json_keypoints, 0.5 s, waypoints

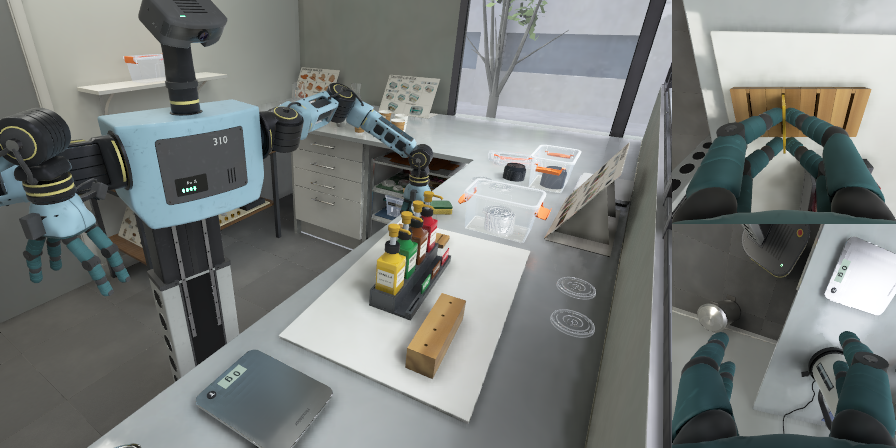R 280 -299 303, 0 0 -100, 83 56 0, 112, tips 19 -66 131, 19 66 131, -19 66 131, -19 -66 131. L 206 647 65, 1 0 -100, 95 32 1, 0, tips 19 7 131, 19 -7 131, -19 -7 131, -19 8 131. Base. Camera 956 -351 667, -67 59 -45, 66 76 0
{"right": {"points": [279.9, -299.4, 423.1, 225.3, -336.5, 303.2, 334.0, -262.3, 303.0], "thumb": [18.6, -65.9, 131.1], "index": [18.6, 65.7, 131.2], "middle": [-18.6, 65.7, 131.2], "ring": [-18.6, -65.7, 131.2]}, "left": {"points": [204.9, 647.2, 185.2, 215.2, 650.4, 65.2, 196.3, 644.1, 65.1], "thumb": [18.7, 6.8, 131.1], "index": [18.6, -7.4, 131.1], "middle": [-18.6, -6.5, 130.7], "ring": [-18.6, 7.7, 130.6]}, "base": [0.0, 0.0, 0.000]}

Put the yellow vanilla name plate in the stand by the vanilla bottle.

{"right": {"points": [279.4, -299.7, 423.2, 224.9, -336.7, 303.2, 333.7, -262.4, 303.1]}, "left": {"points": [214.8, 646.9, 282.2, 223.4, 648.5, 162.1, 204.4, 642.2, 162.3], "thumb": [18.7, -1.8, 127.3], "index": [18.6, 5.5, 124.9], "middle": [-18.6, 4.9, 124.7], "ring": [-18.6, -3.6, 125.5]}, "base": [-0.1, 0.2, 0.000]}
